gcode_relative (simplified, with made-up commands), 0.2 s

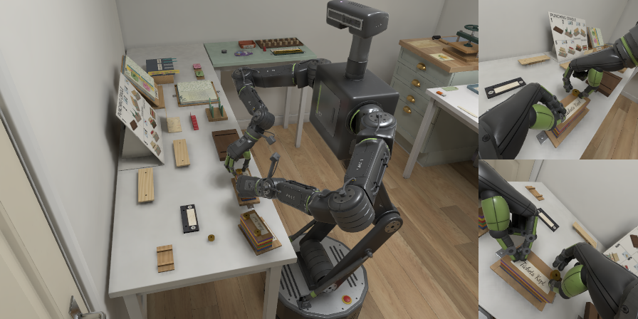R 402 -47 81, 0 0 -100, 98 19 0, 26, tips 16 27 124, 23 67 126, 6 67 125, -10 40 66, -22 39 60. L 379 41 79, -28 -65 -71, -91 41 -2, 0, tips 16 -41 125, 23 -51 125, 6 -47 121, -10 -41 61, -22 -40 55. Base. Camera 636 1000 927, -18 -78 -60, -98 21 1

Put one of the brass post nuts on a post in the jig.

T1 G91 G1 X-1.1 Y-0.4 Z-0.5 A-0.2 B0.1 C21.4 S25.4
T2 G91 G1 X-0.1 Y-0.6 Z0.1
